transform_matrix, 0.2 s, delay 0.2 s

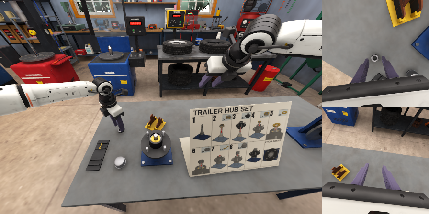R 583 -241 1081, 57 0 -82, 0 -100 0, 50. L 539 215 850, 0 0 -100, -69 -73 0, 48. Base. Camera 153 -4 1338, 74 -3 -67, -5 -100 0
right matrix: 0.819 0.004 0.574 0.583 0.004 -1.000 0.001 -0.241 0.574 0.002 -0.819 1.081; gripper: 0.050
left matrix: 0.728 -0.685 -0.003 0.539 -0.685 -0.728 -0.003 0.215 0.000 0.004 -1.000 0.850; gripper: 0.048
base: 0.000 0.000 0.000

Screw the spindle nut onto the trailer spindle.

right matrix: 0.819 0.004 0.574 0.583 0.004 -1.000 0.001 -0.241 0.574 0.002 -0.819 1.082
left matrix: 0.740 -0.673 0.002 0.542 -0.673 -0.740 -0.003 0.217 0.004 0.001 -1.000 0.845
